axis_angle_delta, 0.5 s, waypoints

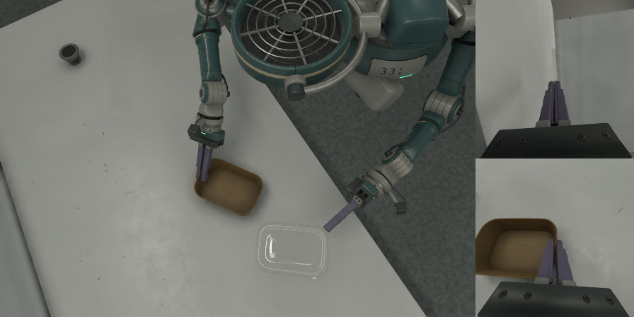R 305 -487 36, 67 -23 -70, -46 -87 -15, 5. L 462 -170 63, 62 -78 -10, 6 -8 99, 0. Camera 671 -319 1032, -38 -7 -92, 2 100 -8

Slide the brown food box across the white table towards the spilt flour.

right position: 0.0 -2.7 0.0; gripper: 0.7
left position: 0.0 0.0 0.0
